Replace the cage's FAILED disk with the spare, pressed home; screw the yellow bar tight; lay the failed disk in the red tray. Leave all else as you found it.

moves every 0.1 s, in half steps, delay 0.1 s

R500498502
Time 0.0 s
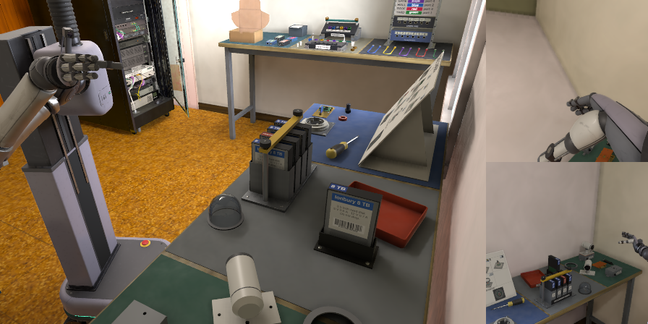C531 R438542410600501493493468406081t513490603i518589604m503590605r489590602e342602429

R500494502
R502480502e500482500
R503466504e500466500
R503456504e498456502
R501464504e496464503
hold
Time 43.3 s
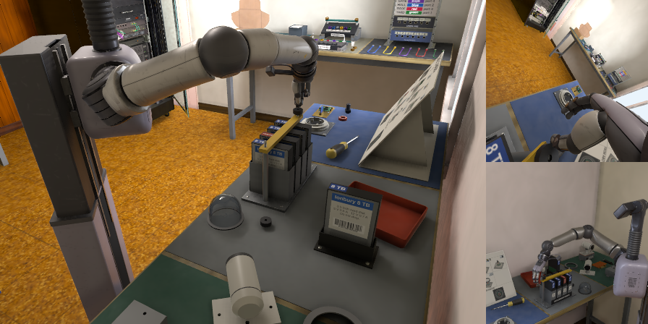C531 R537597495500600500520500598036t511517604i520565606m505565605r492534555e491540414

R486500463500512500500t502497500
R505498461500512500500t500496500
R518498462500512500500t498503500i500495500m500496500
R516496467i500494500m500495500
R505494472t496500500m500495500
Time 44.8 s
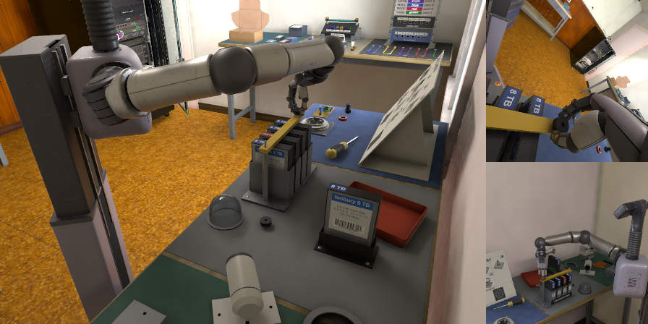C531 R537596483500600499444501583021t513520604i520554605m505554605r492534553e495549416

R498494501500444500500i499490497r500500498
Ri498490497r500500498
Rm500494498r500500498
Rt501510497i498492497m500495498r500500498
R500498500500500500500t501512497i499491497r500500498
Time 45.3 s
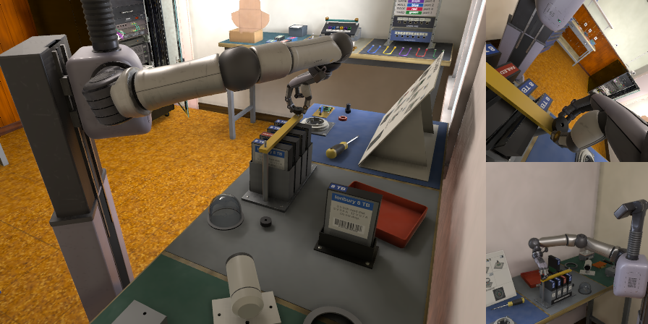C531 R536595483500600500421500561021t513520604i520553606m505553605r492534550e497551429

Rr500500498
Rr500501498
Rm500494498
R497490499
R497476499
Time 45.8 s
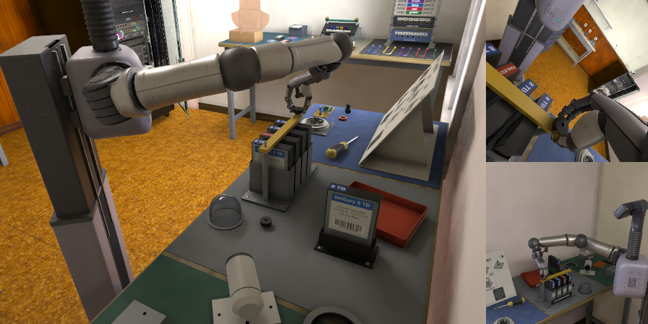C531 R536595483500600500421500561020t512520604i521553605m505553605r492535548e497552429

R501464487500510500500r500501499
R506458465500526500500e489484450
R510468428500540500500t502510498i498492498m500495498e487486414
R515482393500548500500t502508498i498493498m500497498e477492388
R515504369500550500500m500497499e465500374
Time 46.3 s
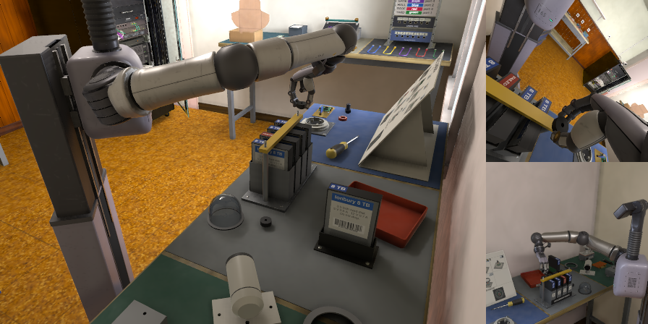C531 R538589476500600500431500572021t513520604i520553606m505553605r492536547e496549422

R515520358500550500500e459510376
R508538357500550500500
R502550359500548500500
R495562367500548500500
R486574373498546501500
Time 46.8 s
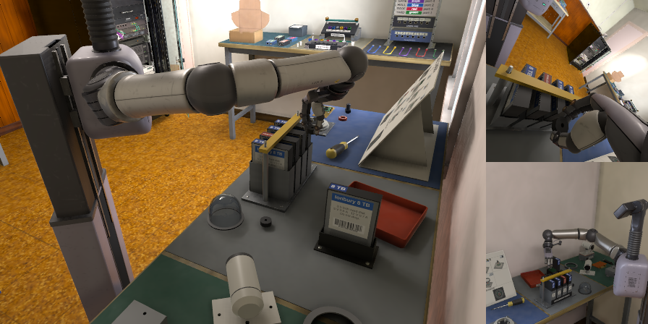C531 R541596446500600500462500592021t513519604i520553606m505553605r492536547e487551396

R475586382498546501500
R466596391498546501500t501509498
R456604404500546500500
R449610418500546500500
R449608437500544500500
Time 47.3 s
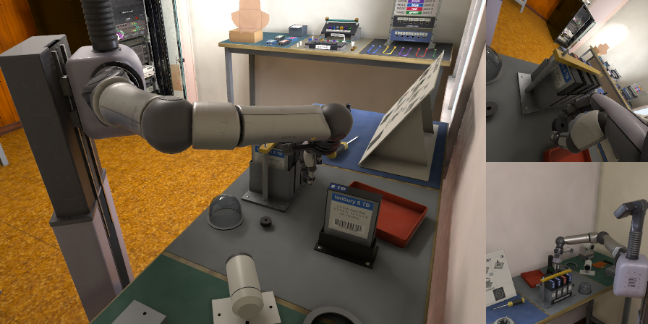C531 R535616421500600500496500600021t513519604i520553606m505553605r492536547e472558377

R456602458499540498500
R469584474499532498500
R482564488500522500500
R491544495500512500500
R496532500
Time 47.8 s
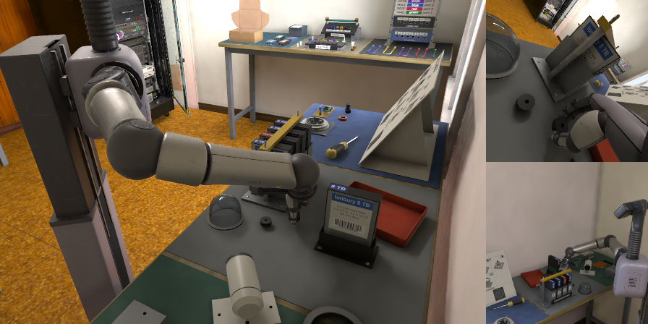C531 R528635413500600500520500598021t513519604i520553606m505553605r492536547e460565369

R499522503t500504499i500497499m500499499
Rt501500500i500499500m500499500
Rt500499500i500502500m500502500
Rt500498500i500503500m500503500
Rt500497500i500504500m500504500
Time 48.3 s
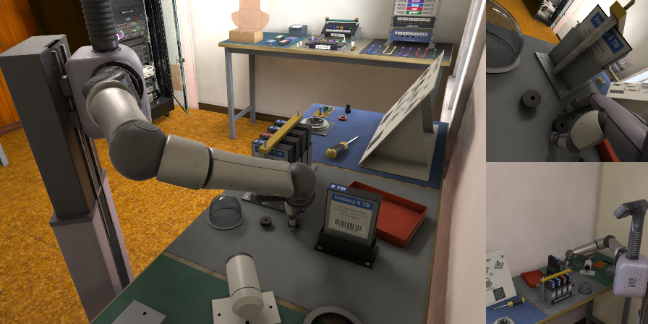C531 R527638413500600500522500598024t513518604i520554606m505554605r492536547e460566369

Rt500492500i500512500m500510500r500499502
Rt500494500m500510500r500499504
Rt500498500r500498505
Ri500502499r500499505
Rr500499505
